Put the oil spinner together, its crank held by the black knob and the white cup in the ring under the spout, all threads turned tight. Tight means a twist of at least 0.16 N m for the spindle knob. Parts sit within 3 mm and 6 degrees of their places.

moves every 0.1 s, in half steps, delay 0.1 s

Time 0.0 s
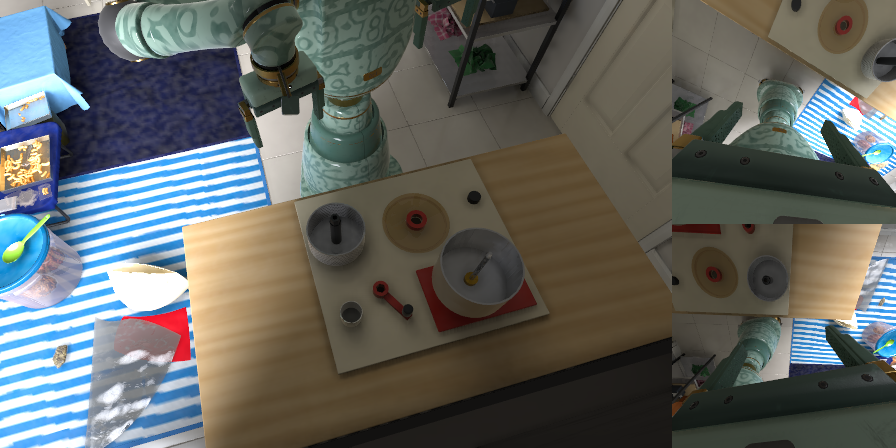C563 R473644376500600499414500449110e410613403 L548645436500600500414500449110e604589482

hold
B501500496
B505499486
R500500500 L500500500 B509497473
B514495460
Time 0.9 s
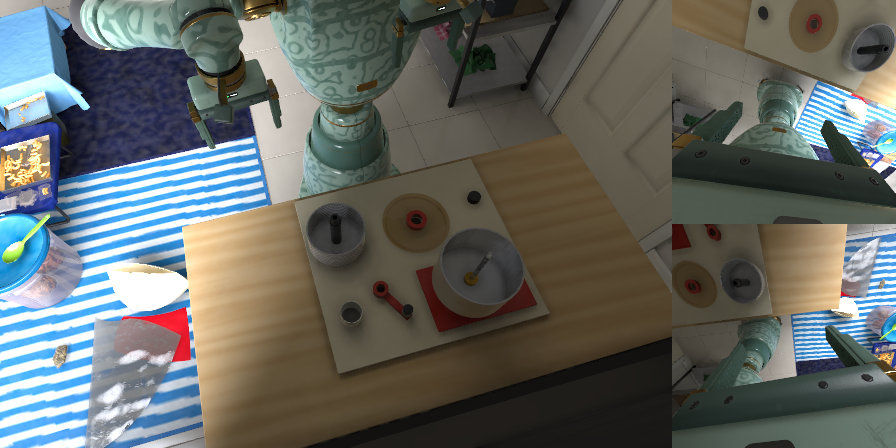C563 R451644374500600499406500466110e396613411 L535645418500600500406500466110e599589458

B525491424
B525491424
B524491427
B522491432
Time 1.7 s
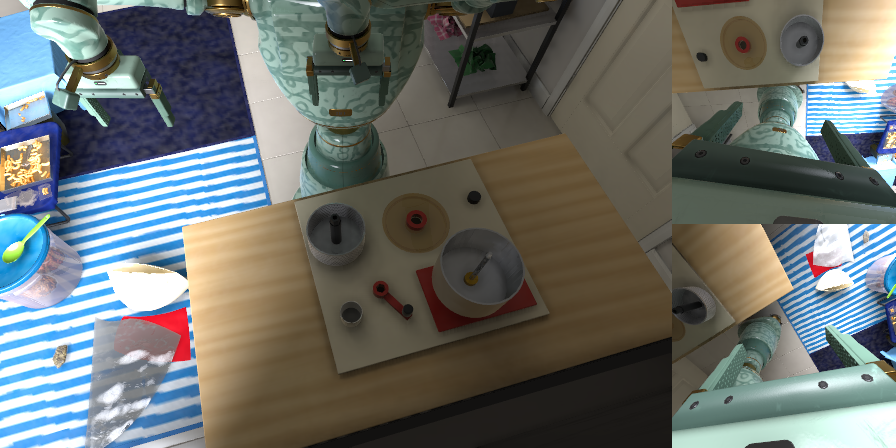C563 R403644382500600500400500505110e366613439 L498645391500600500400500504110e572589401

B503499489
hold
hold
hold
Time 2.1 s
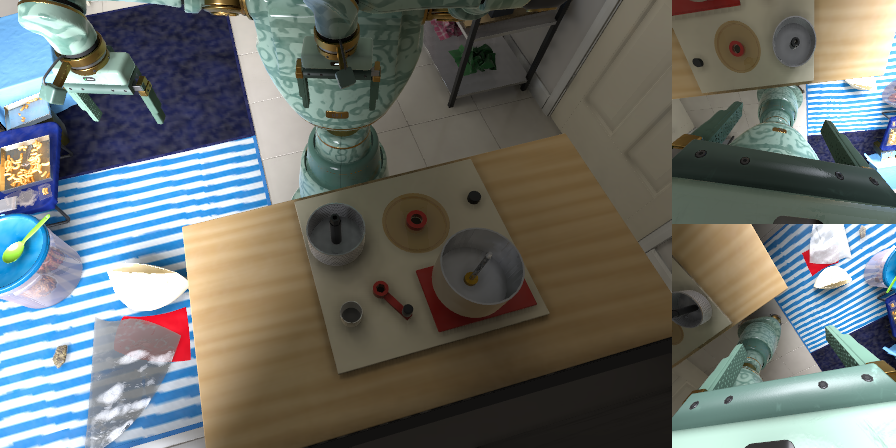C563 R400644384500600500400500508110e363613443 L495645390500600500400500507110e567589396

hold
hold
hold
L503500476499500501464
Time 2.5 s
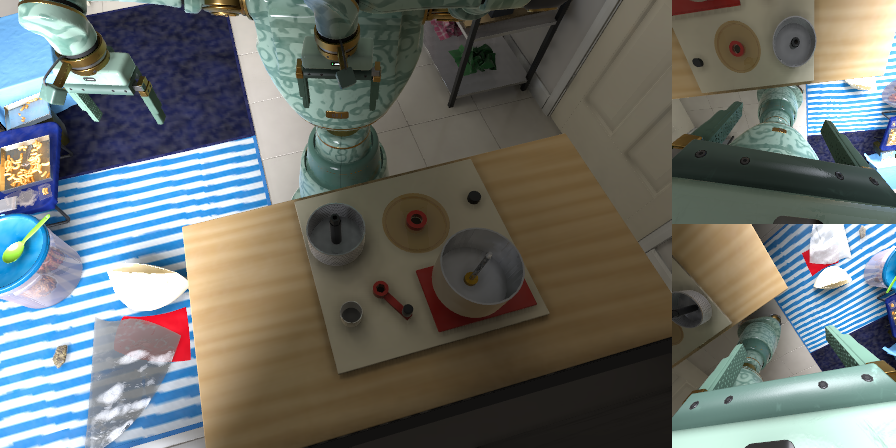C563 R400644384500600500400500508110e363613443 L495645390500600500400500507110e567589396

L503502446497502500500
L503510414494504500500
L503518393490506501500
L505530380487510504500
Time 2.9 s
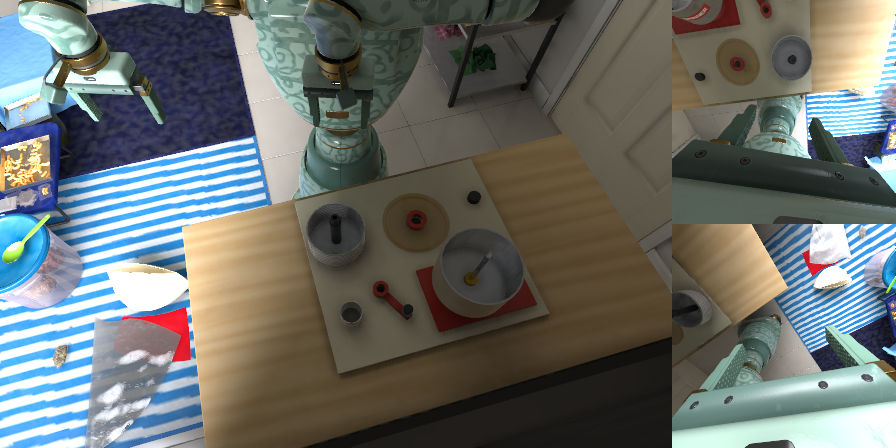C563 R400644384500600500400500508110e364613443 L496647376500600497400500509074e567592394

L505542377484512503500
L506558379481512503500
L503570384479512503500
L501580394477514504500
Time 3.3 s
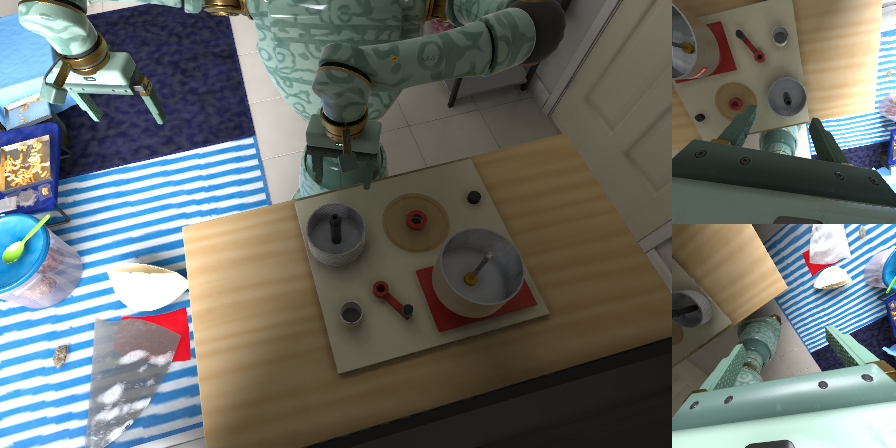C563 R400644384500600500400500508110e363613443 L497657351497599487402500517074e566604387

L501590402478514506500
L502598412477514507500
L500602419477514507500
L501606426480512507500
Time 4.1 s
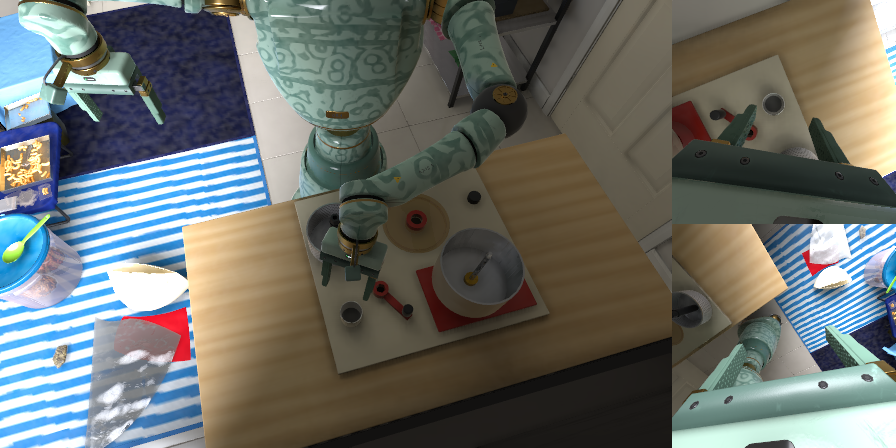C563 R400644384500600500400500508110e363613443 L498700316486592464406500535074e564639379

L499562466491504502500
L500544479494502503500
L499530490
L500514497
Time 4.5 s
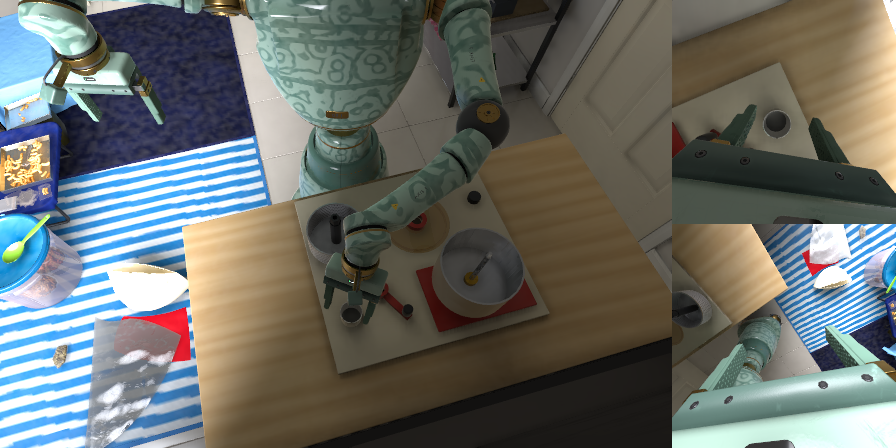C563 R400644384500600500400500508110e364613443 L498712310484590460407500537074e560649380

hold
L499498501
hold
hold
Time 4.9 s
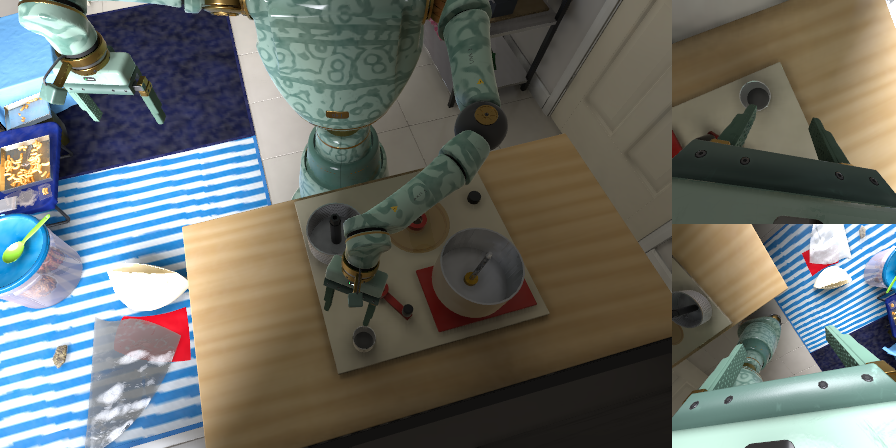C563 R400644384500600500400500508110e364613443 L498713310484590460407500537074e560650380

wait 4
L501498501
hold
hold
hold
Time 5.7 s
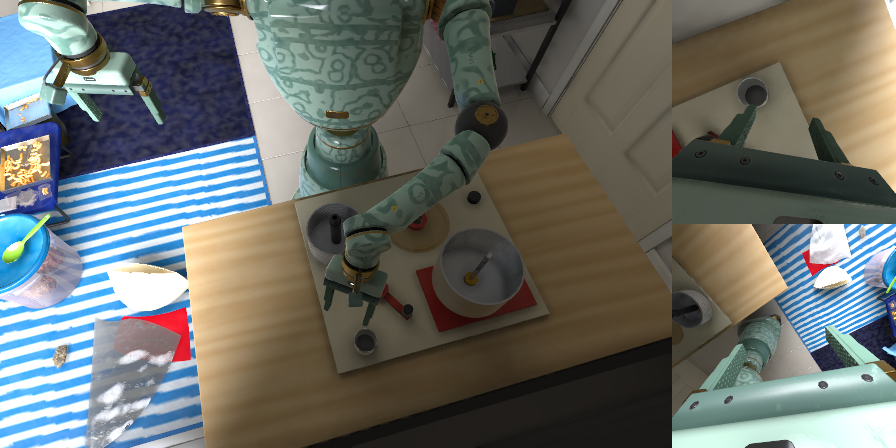C563 R400644384500600500400500508110e363613443 L498713310484590460407500537074e560650380

L511500485
L522502467
L531508451
L534514442499500501500
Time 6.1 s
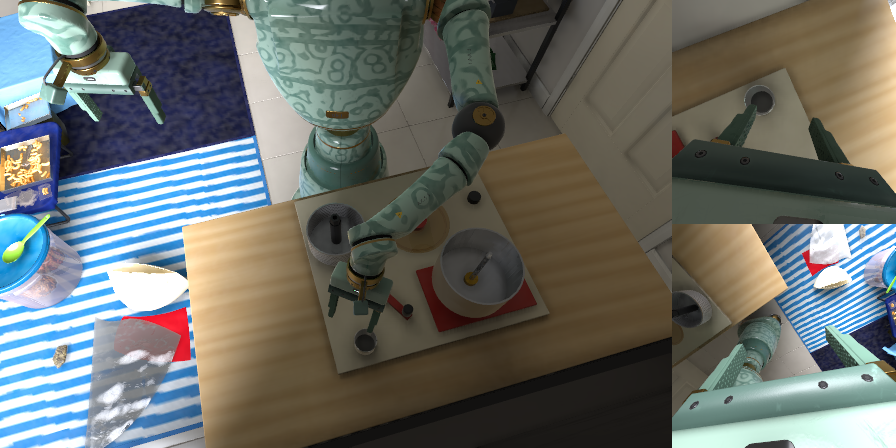C563 R400644384500600500400500508110e364613443 L501713305484590460407500537074e558651380

L531522451
L522528464
L512534481
L505534493
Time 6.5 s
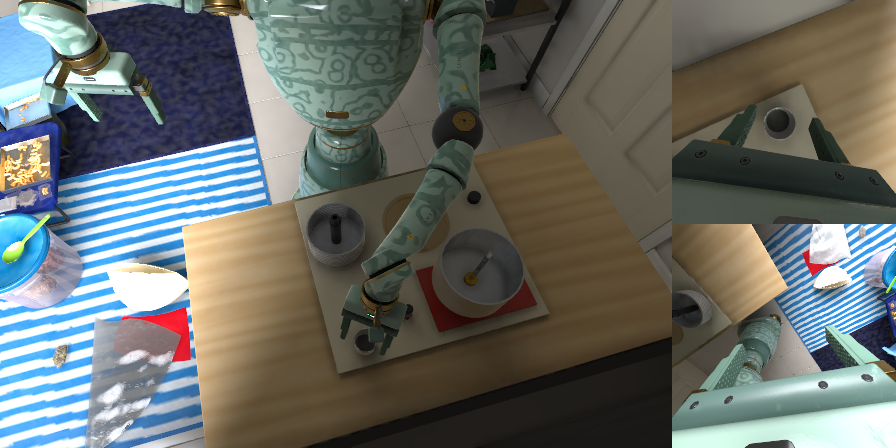C563 R400644384500600500400500508110e363613443 L507719296483590460407499537074e550654381

L500536500
L500534500
L499528499
L499520499
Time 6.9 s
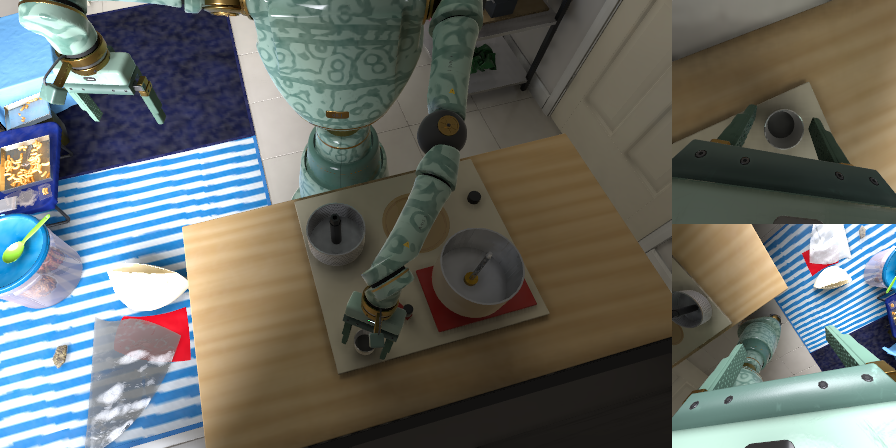C563 R400644384500600500400500508110e364613443 L508726296484590460407500537074e544658383

L500510500
L501504501
hold
L501500501500500500469
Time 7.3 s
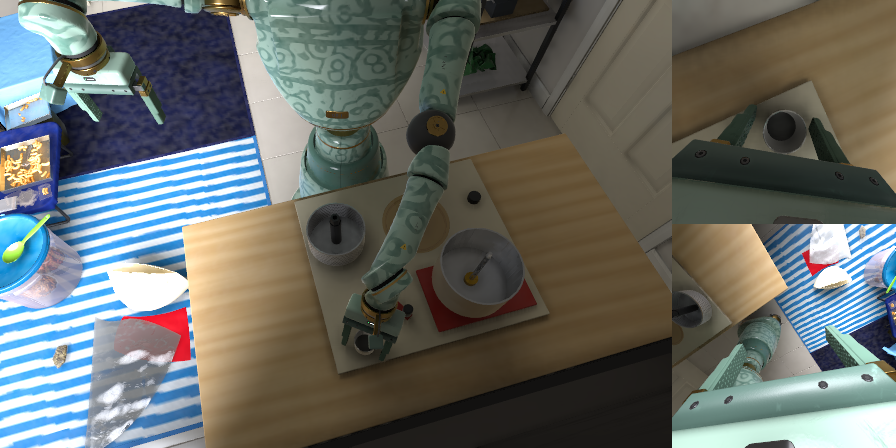C563 R400644384500600500400500508110e364613443 L507728296484590460407500537074e539659384

hold
L500498500
L500498500
hold
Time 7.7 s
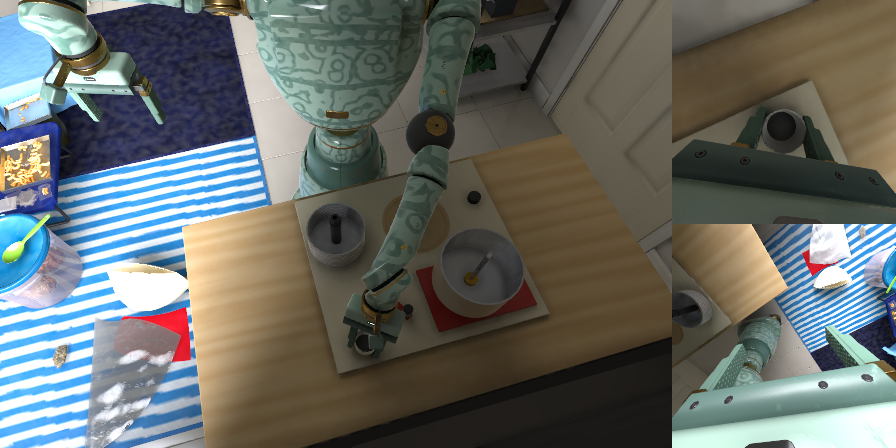C563 R400644384500600500400500508110e363613443 L507728296484590460407500537048e538659384

L501498501500500500494
hold
hold
hold
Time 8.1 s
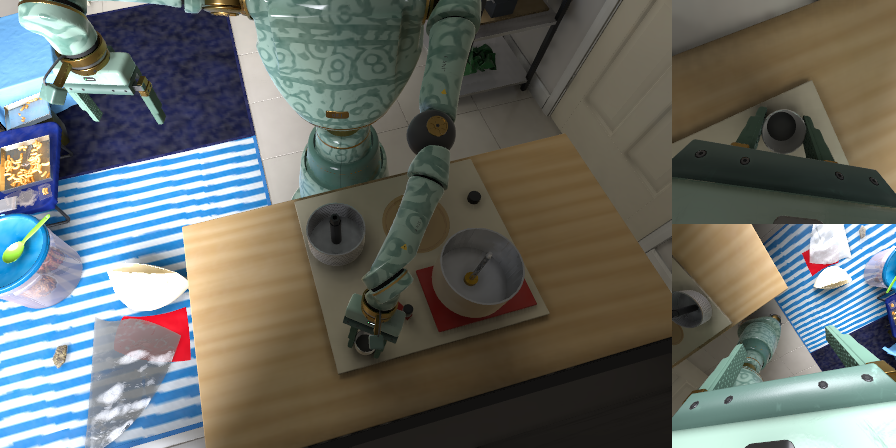C563 R400644384500600500400500508110e363613443 L508728296484590460407500537048e539659384

L499476501
L500448503500502500500
L507418510500506500500e587458480
L512398522500508500500
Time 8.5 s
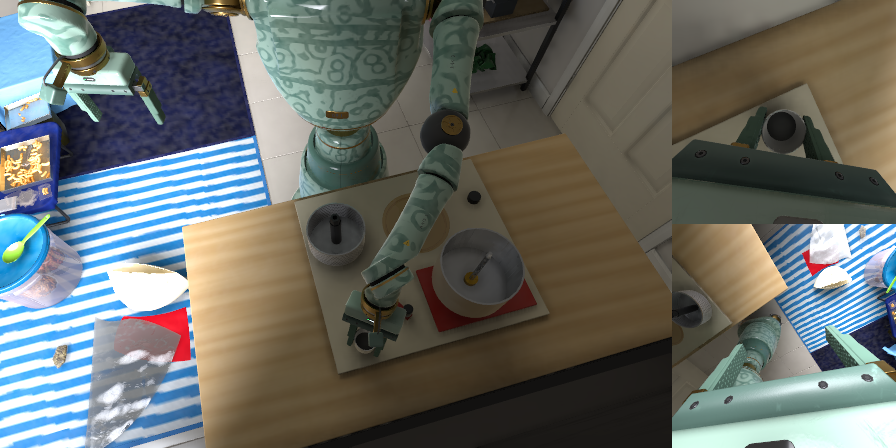C563 R400644384500600500400500508110e363613443 L507721296483590460408500538048e545657382

L521388535500512500500
L526384544500516500500
L535388554503518500500
L542396564503520500500
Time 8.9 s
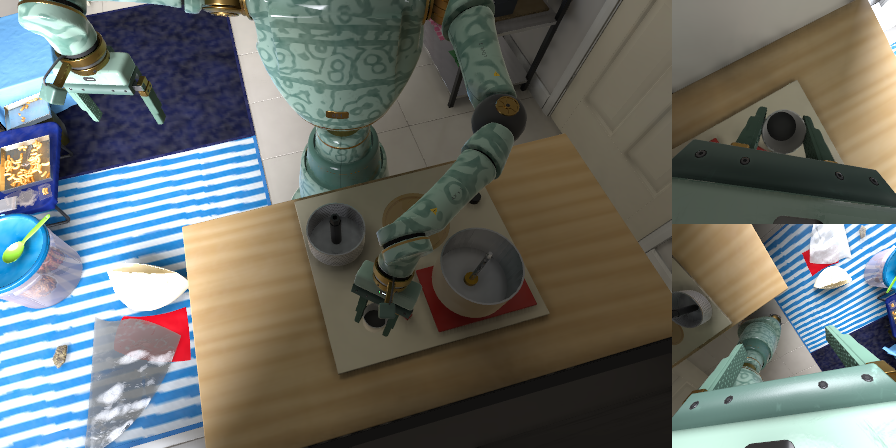C563 R400644384500600500400500508110e363613443 L512698303480590460411500546048e566646380

L549406572500522500500
L555416577500524500500e593456535
L562426581503526500500
L569436586501526499500
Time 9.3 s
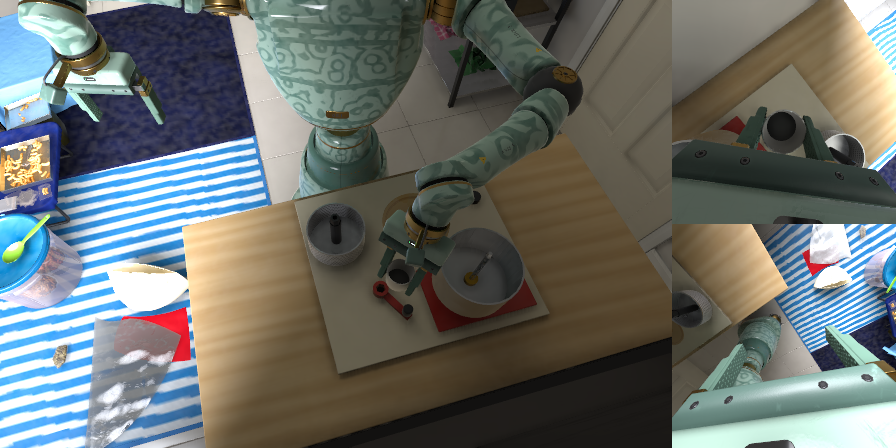C563 R400644384500600500400500508110e363613443 L522679318474590464420500560048e587636386

L578448586501526499500
L586460587501528499500
L591478583503528500500
L595492579501528499500
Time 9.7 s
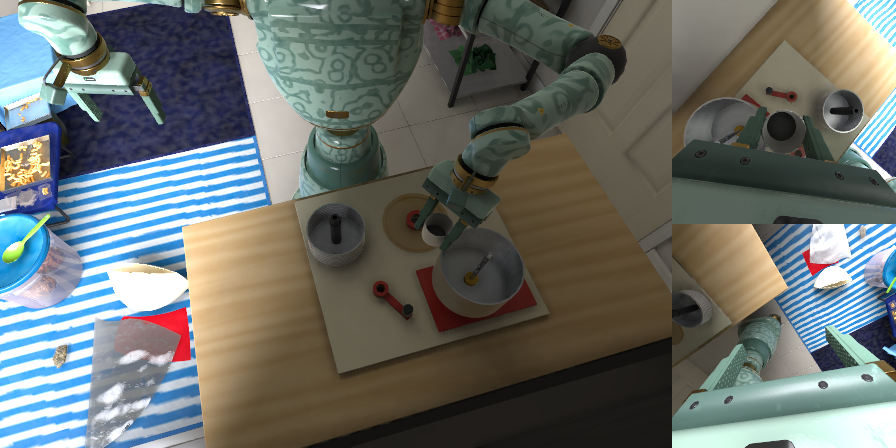C563 R400644384500600500400500508110e363613443 L539670336468590470433501574048e607632399

L601510570501528499500
L603530561500528500500
L601548546501526501500
L597564533503524500500
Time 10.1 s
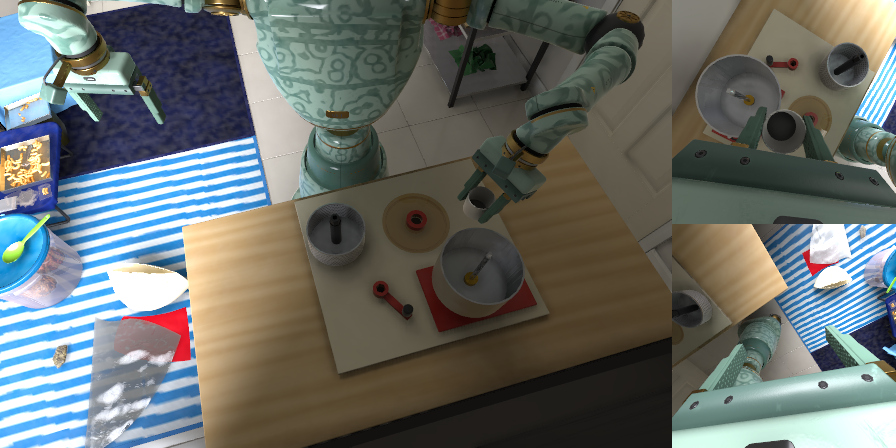C563 R400644384500600500400500508110e363613443 L560674350462590477449501586048e622635418

L590578519501524499500
L583588509500522500500
L574596498499518499500
L564602491499516499500
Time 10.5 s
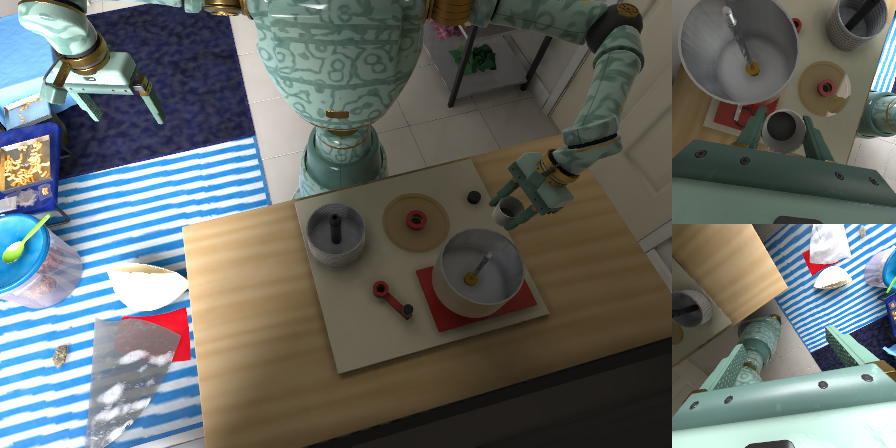C563 R400644384500600500400500508110e363613443 L579691353459590485464499593048e628639429

L550600487499514499500
L536594486499510499500
L522578488499508499500e489518475
L513562491
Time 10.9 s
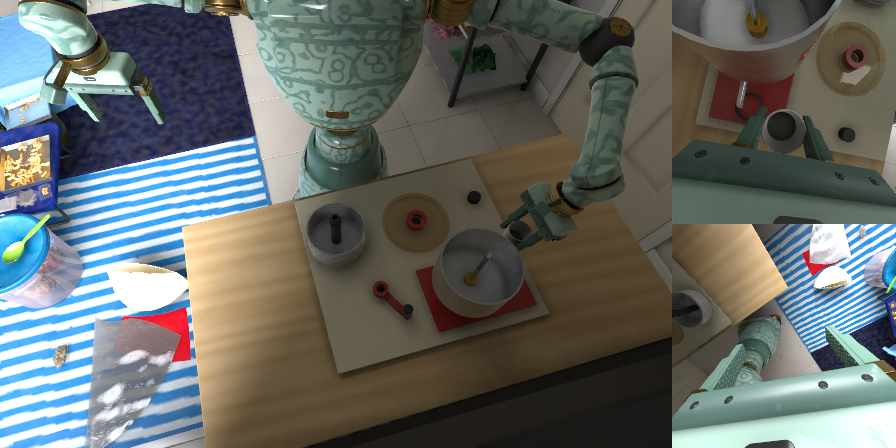C563 R400644384500600500400500508110e363613443 L589712351458590489473499596048e626645427

L507542493499502501500
L503530500500502500500
L500514500
hold
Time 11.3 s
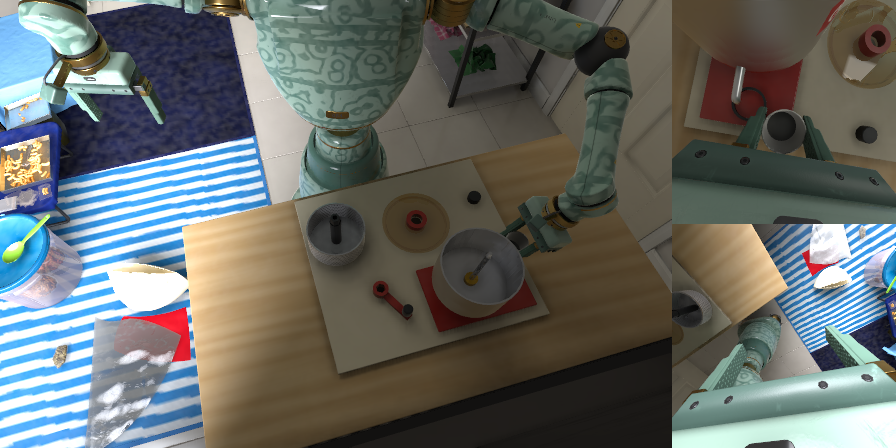C563 R400644384500600500400500508110e364613442 L590721350458590489475500597048e625647424

hold
hold
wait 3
L515502481
L530506459
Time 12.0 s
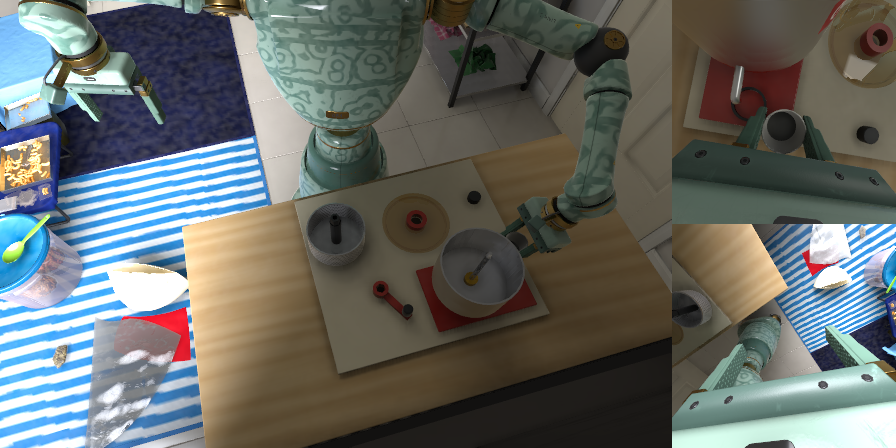C563 R400644384500600500400500508110e364613442 L590721350458590489475500597048e624648424

L528508448
L518506449
L496502463
L476500479
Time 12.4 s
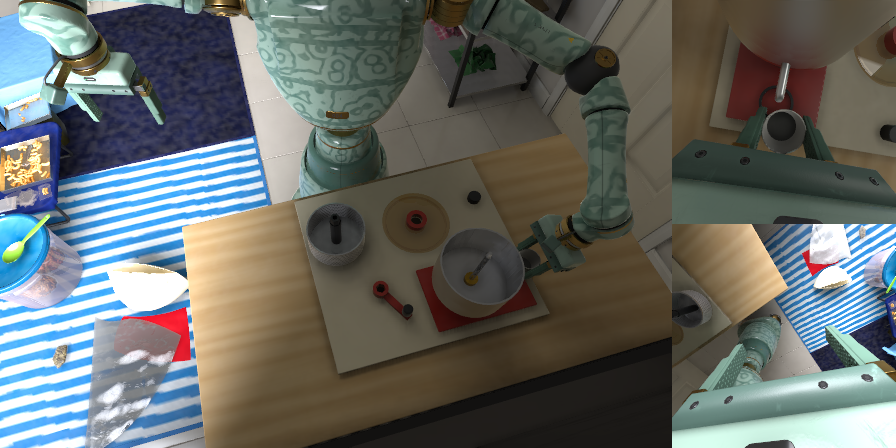C563 R400644384500600500400500508110e364613442 L595722340457590490475499597048e619651415

L472504490
L479508495
L490512498
L497514500
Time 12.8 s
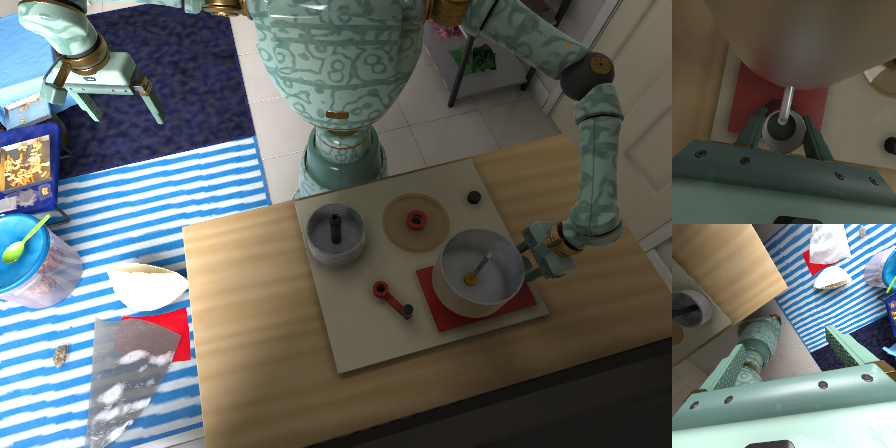C563 R400644384500600500400500508110e364613442 L590724337458590489475500597048e617652412

hold
hold
L500500500
hold
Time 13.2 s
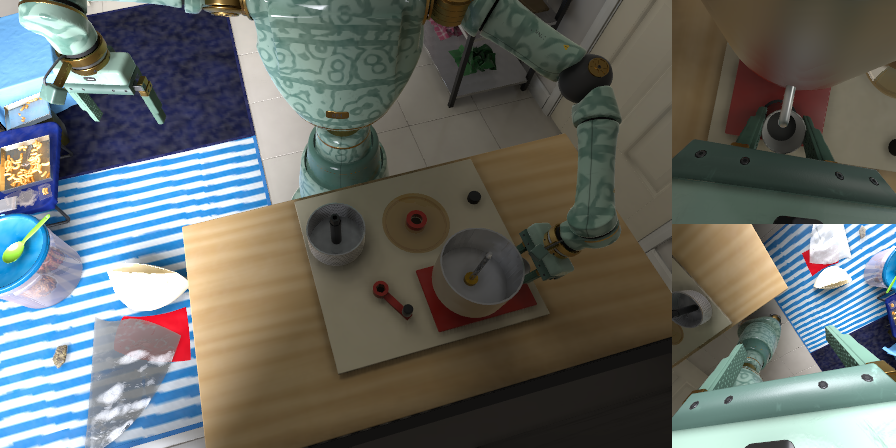C563 R400644384500600500400500508110e364613442 L590725337458590489475500597048e616653412

hold
hold
L493496495
L488496489
L488502487
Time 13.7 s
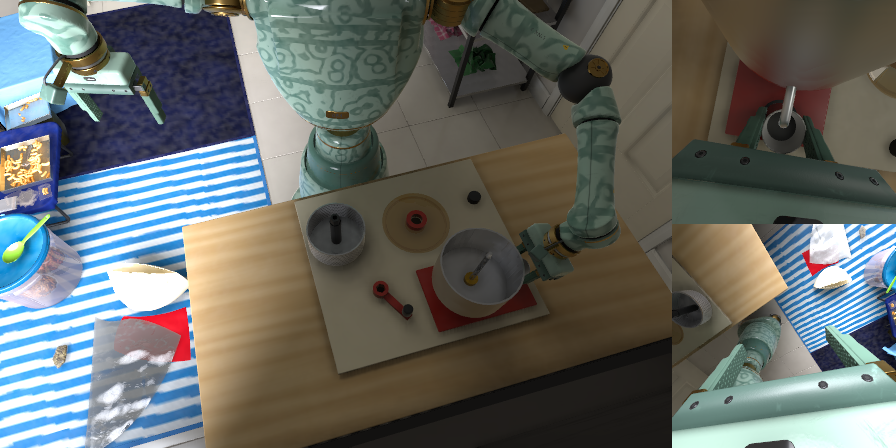C563 R400644384500600500400500508110e364613442 L590725337458590489475500597048e616653411

L492508491
L496510496
L497510500
L500508500
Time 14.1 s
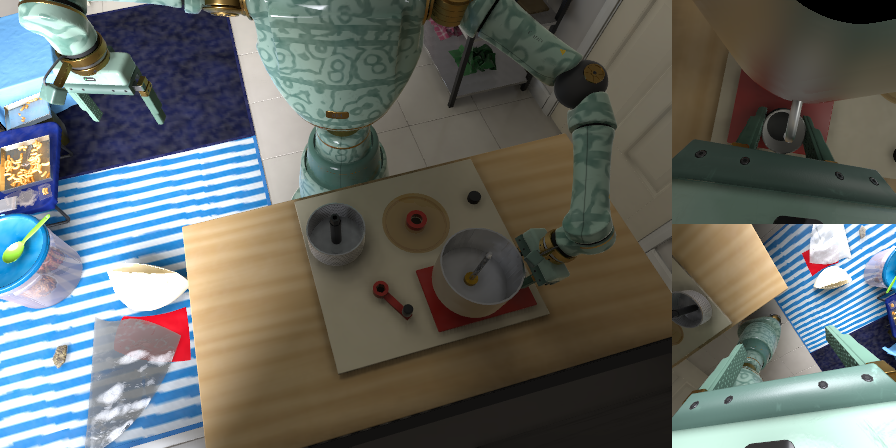C563 R400644384500600500400500508110e364613442 L588726335458590490475499597048e614654409

hold
L500508500500500500500
hold
hold
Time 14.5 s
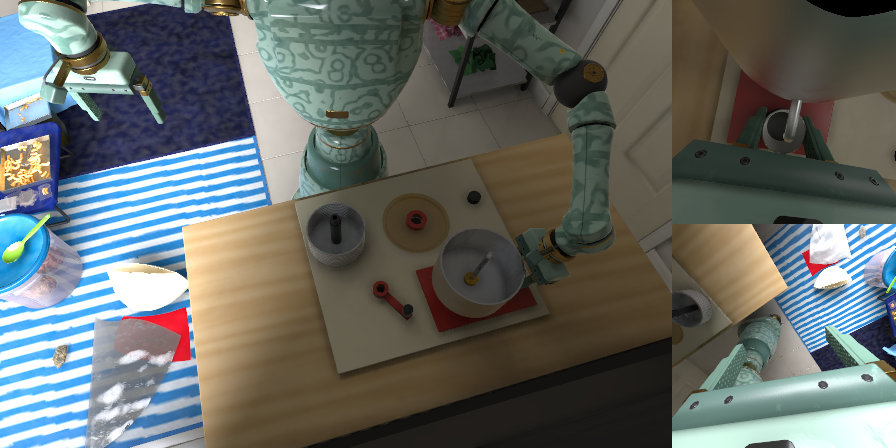C563 R400644384500600500400500508110e364613442 L588727335458590489475500597048e614655410

hold
L501500499500500500500
hold
hold
hold
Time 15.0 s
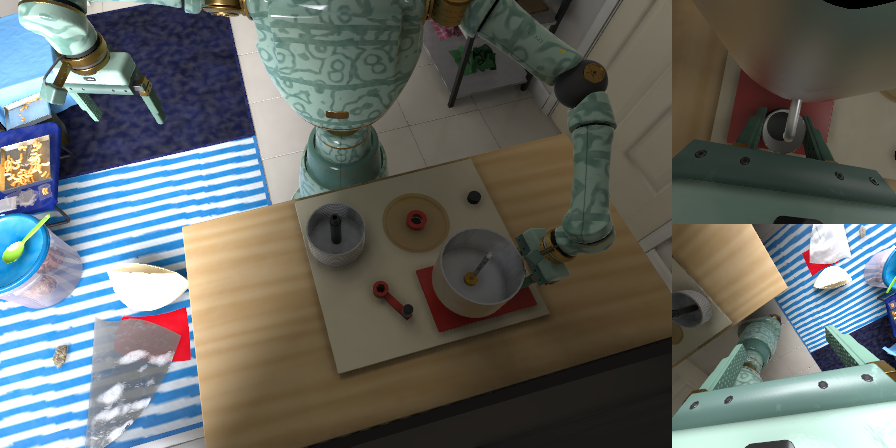C563 R400644384500600500400500508110e363613443 L588727335457590489475500597048e614655410

L500500500500500500500
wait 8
L500500500500500500516
hold
hold
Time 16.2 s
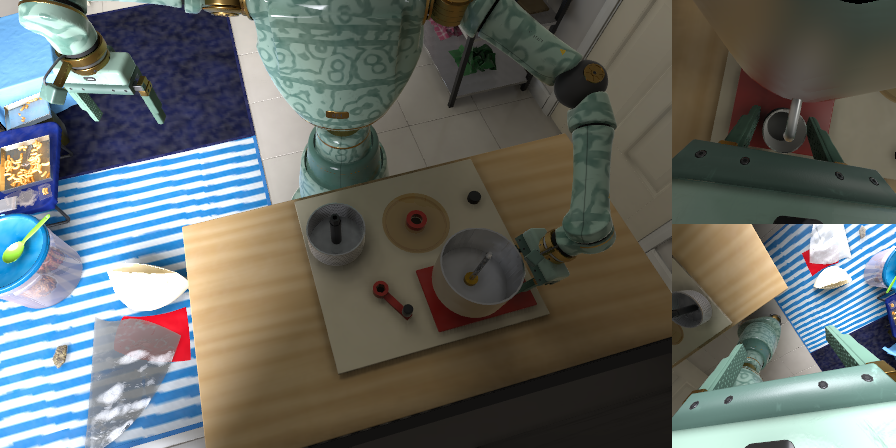C563 R400644384500600500400500508110e364613442 L588727335457590489475500597064e614655410

hold
L504490502
L514472504
L525446507
L536416513500500497500
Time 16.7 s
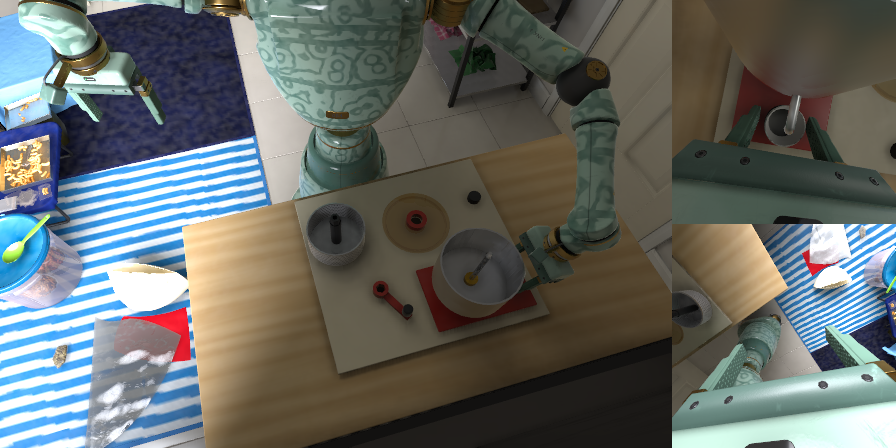C563 R400644384500600500400500508110e364613442 L590723335457590489475500597064e615654410

L537394520502500496500
L523384528502500493500
L495388534503500492500
L464398538505500490500
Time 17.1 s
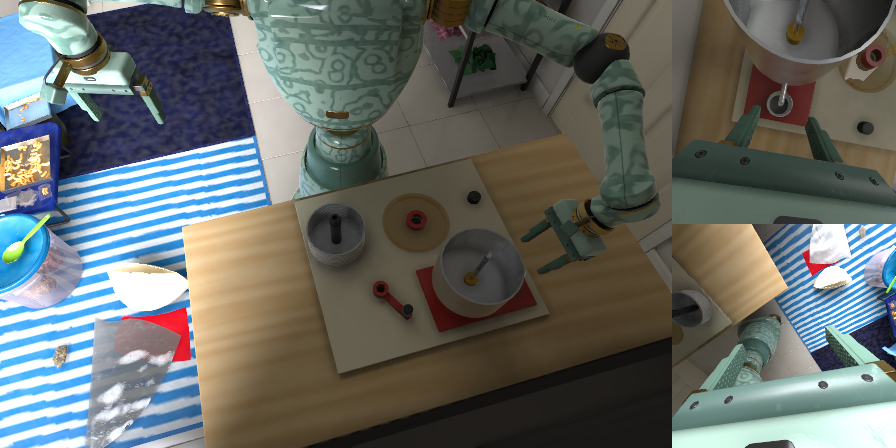C563 R400644384500600500400500508110e364613442 L596701339461591489475501597064e621645417

L434416540503502489500
L409438542505502488500e503472503
L390456540506500486492
L379470536506500486500
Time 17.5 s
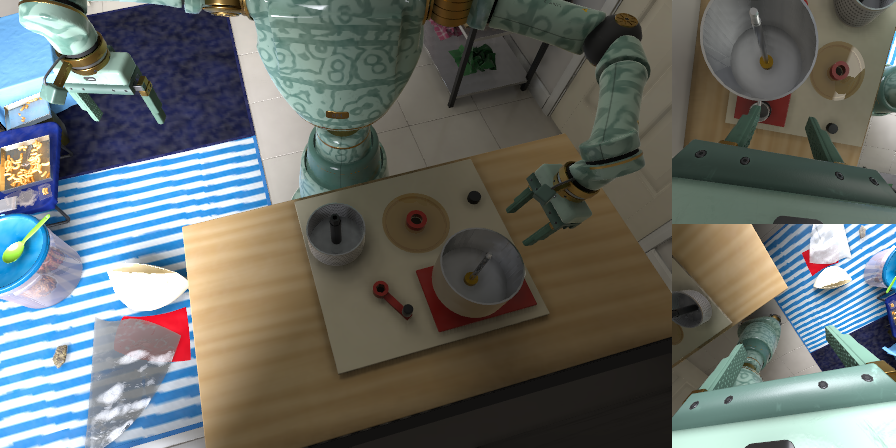C563 R400644384500600500400500508110e364613442 L581685347469595491475501597064e624638420

L374484533505502485500
L372496532505502485500
L375504526505500485500
L376510523504500486500
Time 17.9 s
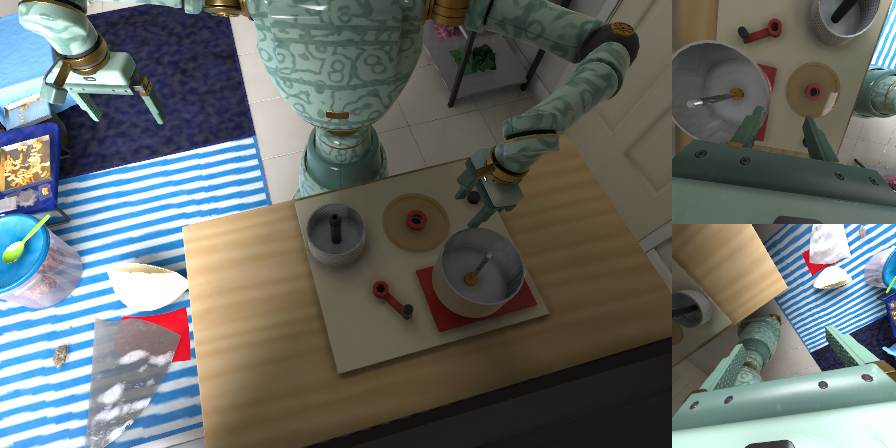C563 R400644384500600500400500508110e364613442 L554682354480598495475500597056e617635410

L376514520504500486500
L376518518505500488500
L375522516505500488500
L376526515503500489500
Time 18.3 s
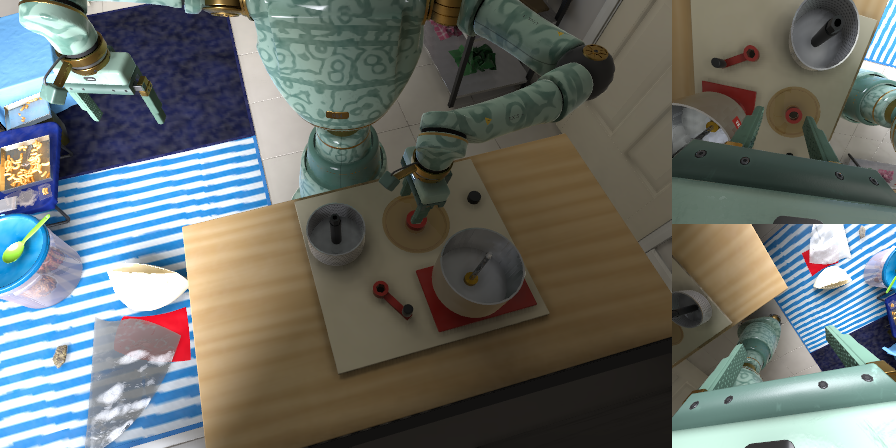C563 R400644384500600500400500508110e364613442 L531685357490599497475500597056e600632394

L382526512503500492500
L390528510502500493500
L405528508502500496500
L422526506500500497500
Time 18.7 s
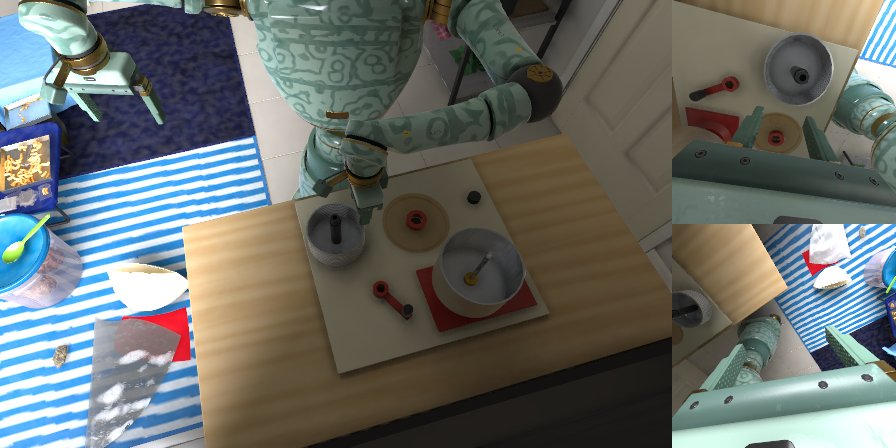C563 R400644384500600500400500508110e364613442 L505691360498600499475500597056e576632382

L442524504
L462518502500500500500
L477510502
hold
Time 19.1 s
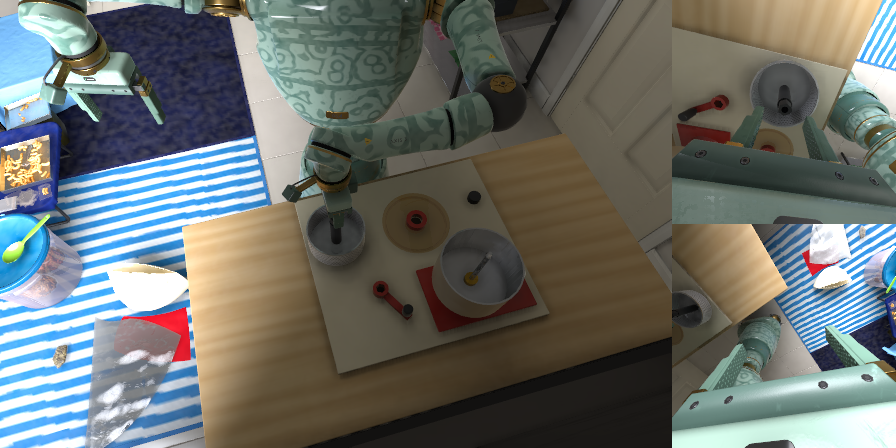C563 R400644384500600500400500508110e364613442 L491696361500600500475500597056e562634379

hold
hold
hold
hold
L501508501500492500500
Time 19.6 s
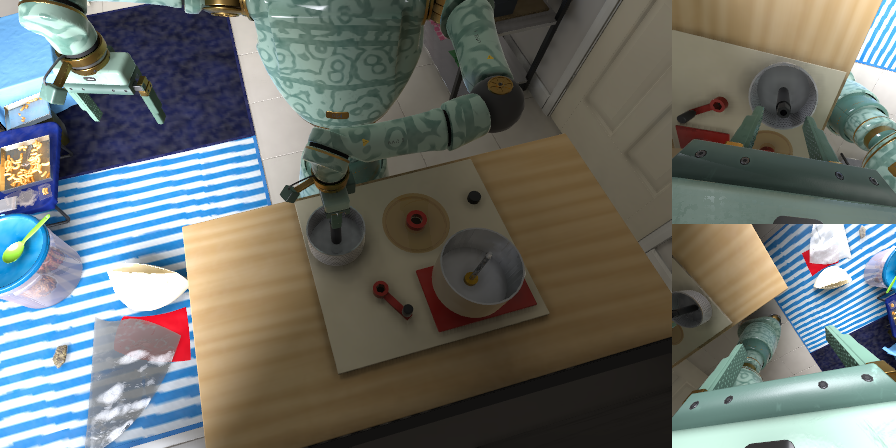C563 R400644384500600500400500508110e364613442 L491697361500600500475500597056e561634379

L504516502500482500500
L506524500500474500500
L506530500501470499500
L504544502501474499500
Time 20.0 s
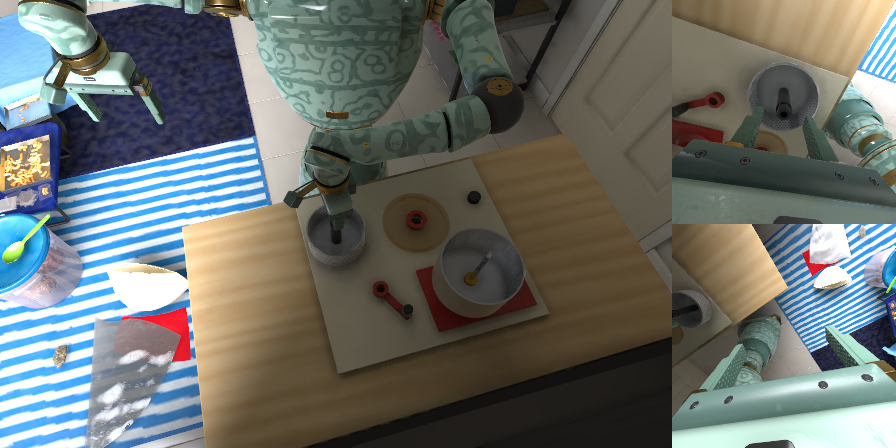C563 R400644384500600500400500508110e364613442 L491700361500600500464500593056e561635379

L503554500500484500500
L501560501
L501554501499498501500
L501542501
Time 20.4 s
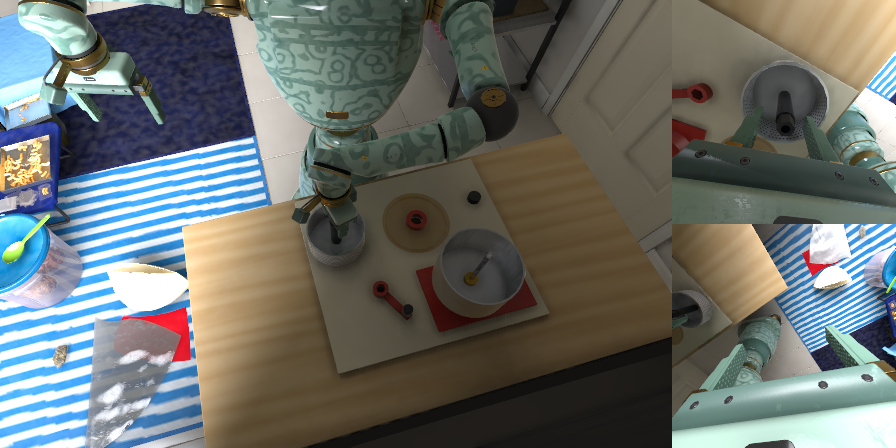C563 R400644384500600500400500508110e364613442 L492711361500600500452500588056e561641379

L501528501
L500512500500500500500
hold
hold
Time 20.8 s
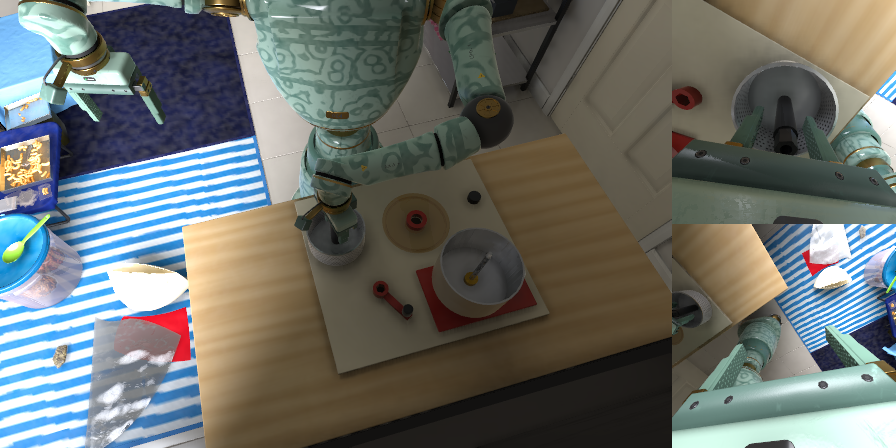C563 R400644384500600500400500508110e364613442 L492717361500600500452500588056e560646379

L501498501500500500461
hold
hold
L500500500
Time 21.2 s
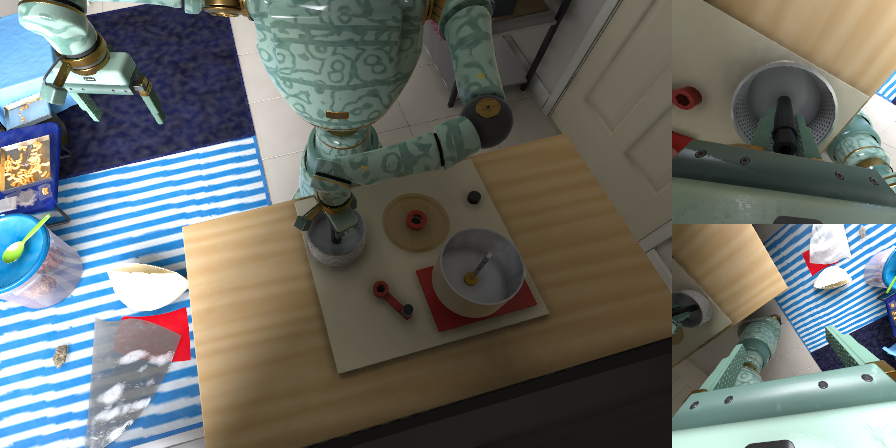C563 R400644384500600500400500508110e364613442 L492717361500600500452500588024e560645379

hold
hold
L501480499
L507460496
L523434490500496500500
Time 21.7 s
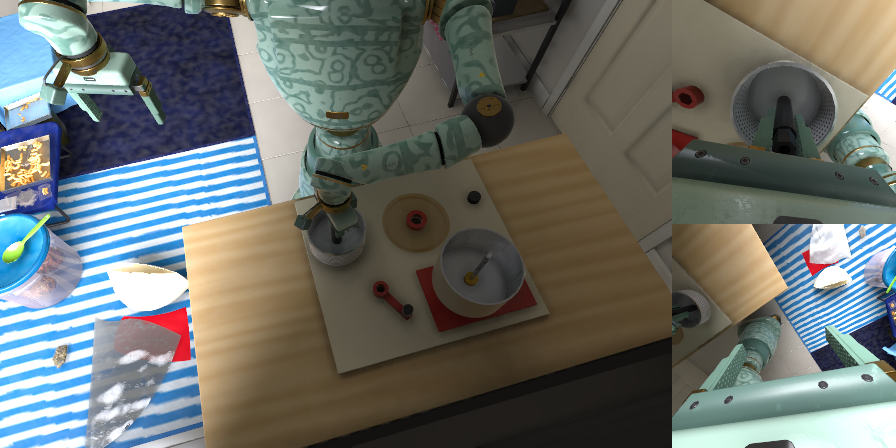C563 R400644384500600500400500508110e364613442 L492715360500600500452500588025e560645379

L539414484500492500500
L558400475500488500500
L568396471500484500500
L574392466500480500500
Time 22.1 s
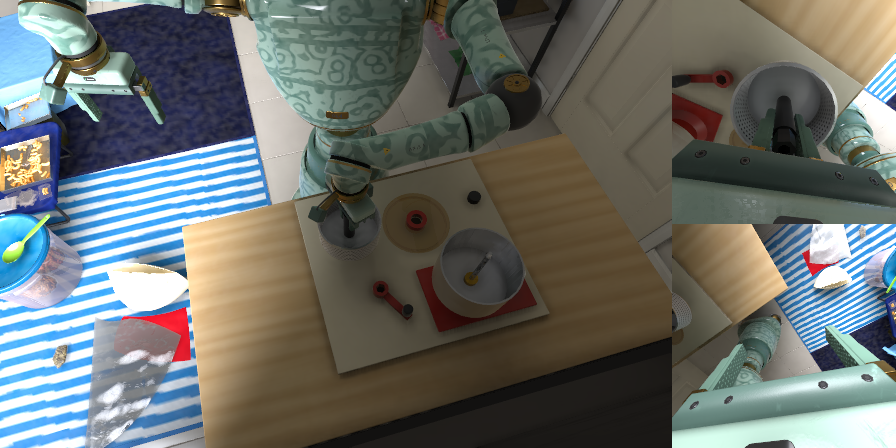C563 R400644384500600500400500508110e364613442 L502697356500600500446500584025e568634380

L575394467500476500500
L578394464500474500500
L583398463500474497500
L588406461500474497500
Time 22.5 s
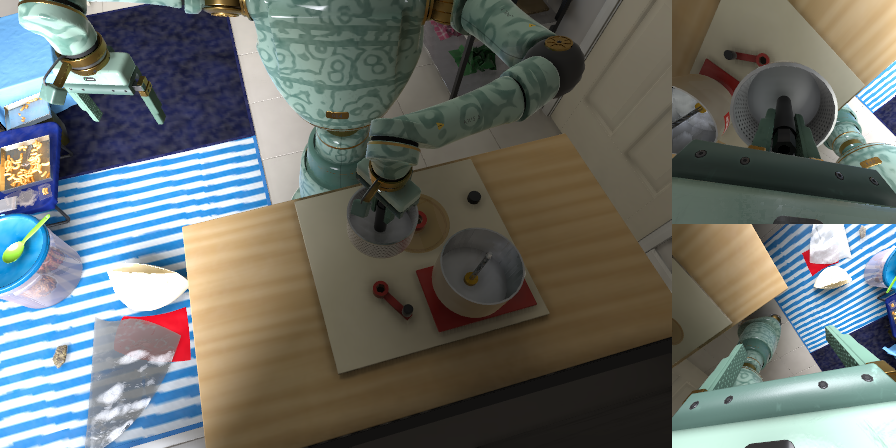C563 R400644384500600500400500508110e364613442 L518675349499600500432500574025e580621385

L596412457500474500500
L603426456500476500500
L609440453499478499500
L607466455499480499500
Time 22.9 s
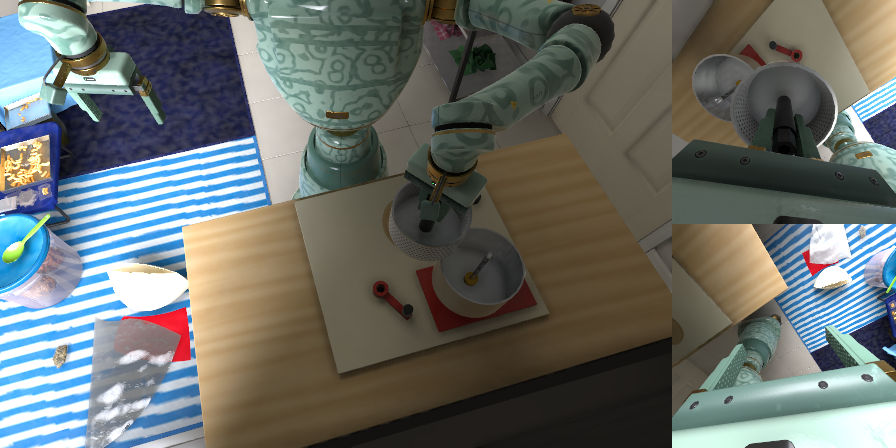C563 R400644384500600500400500508110e364613442 L539658340500600501420500561025e588612391

L601490457500484500500
L587508462500490500500
L570514470499492499500
L548512481
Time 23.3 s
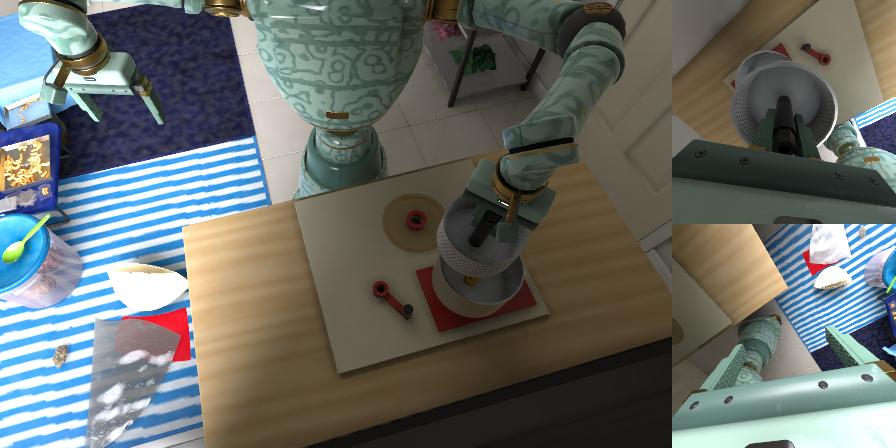C563 R400644384500600500400500508110e364613442 L558657331500600501415499552025e593613393

L532508487
L514502495
hold
hold
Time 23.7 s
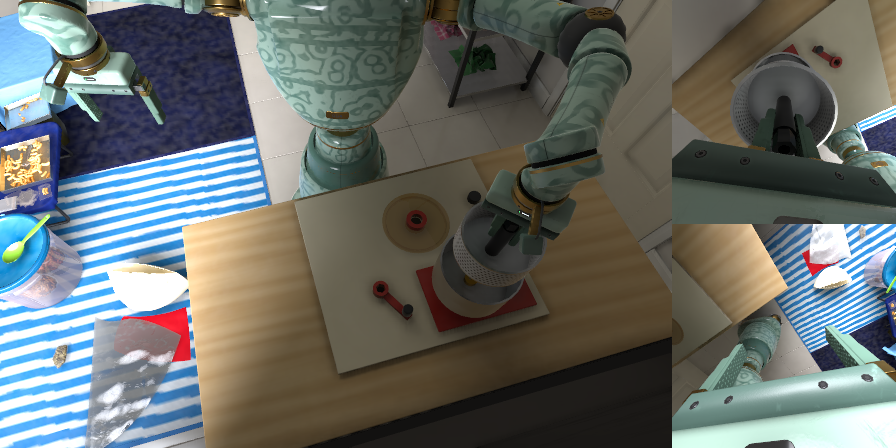C563 R400644384500600500400500508110e364613442 L564659329500600500414500551025e595615393

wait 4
L501498499500498500500
L502500496
L500502494500498500500
L500506497
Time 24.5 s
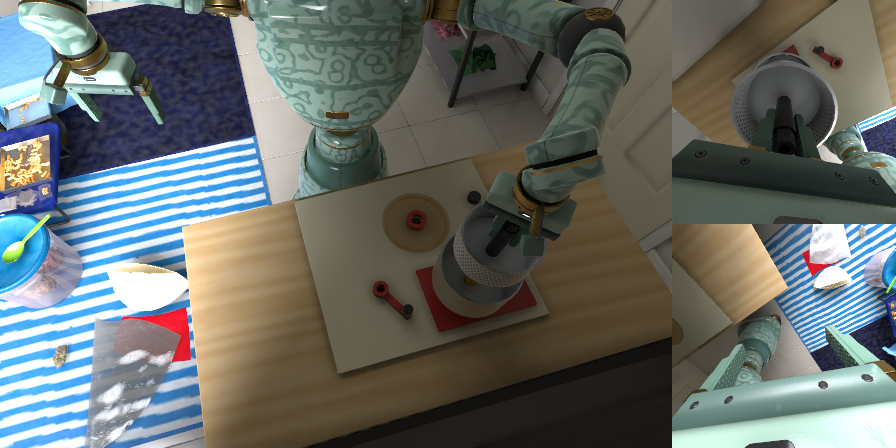C563 R400644384500600500400500508110e364613442 L564659328500600500414500550025e595616393

L499508501
L500508503
L500508503
L501510501
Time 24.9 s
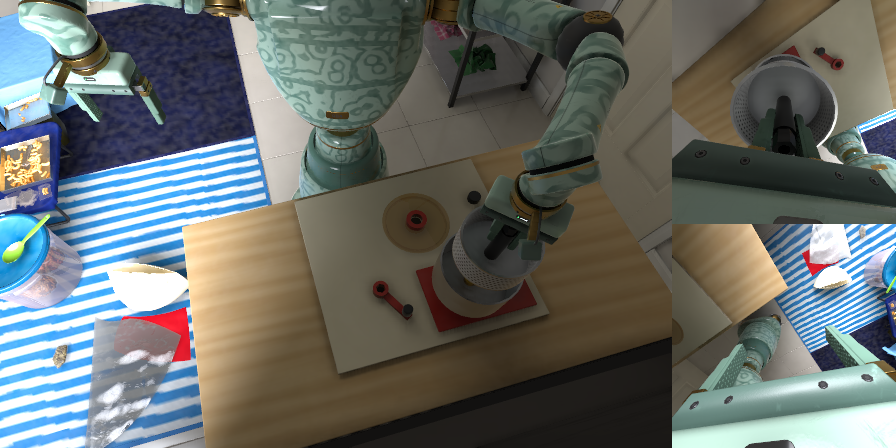C563 R400644384500600500400500508110e364613442 L564661328500600500413500550025e595617393

L501510501
L500508500
L499508501
L499510501
